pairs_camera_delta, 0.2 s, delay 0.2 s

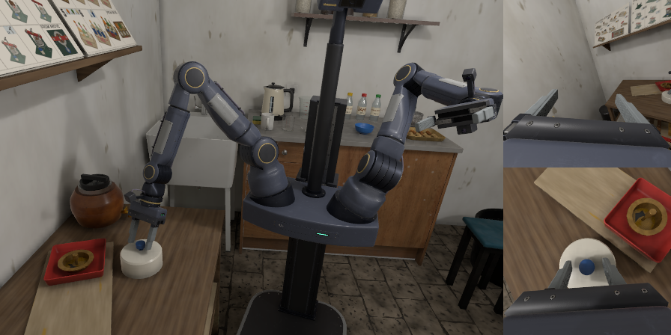R -349 234 1068, -25 97 1, -89 -23 39, 58. L 430 -99 754, -77 28 -58, -59 6 81, 110. Base. Camera 756, 6 -91 -41

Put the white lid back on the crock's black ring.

R: position x=-1 y=+7 z=+3 rotation rx=-0.1 ry=+0.1 rz=+0.2 | L: position x=+0 y=+0 z=+0 rotation rx=+0.0 ry=+0.0 rz=+0.0 | base forward=+0 left=+0 turn_left=+0.0
